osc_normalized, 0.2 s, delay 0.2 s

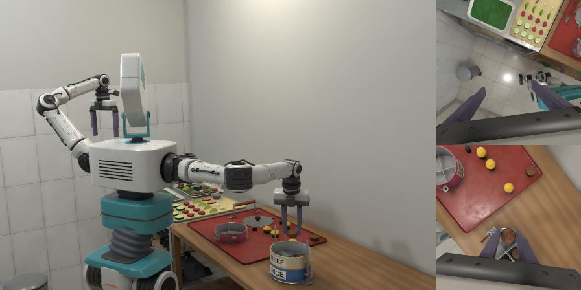R 255 -579 961, 15 4 -99, 21 -98 0, 40. L 299 395 1286, 0 0 -100, 0 -100 0, 128. Base. Camera -1226 -1109 1568, 86 49 -17, 49 -87 -3

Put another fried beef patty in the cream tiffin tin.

[-0.039, -0.014, -0.027, 0.003, -0.003, 0.006, 0.37, 0.000, 0.000, 0.000, 0.000, 0.000, 0.000, -1.00, 0.000, 0.000, 0.000]
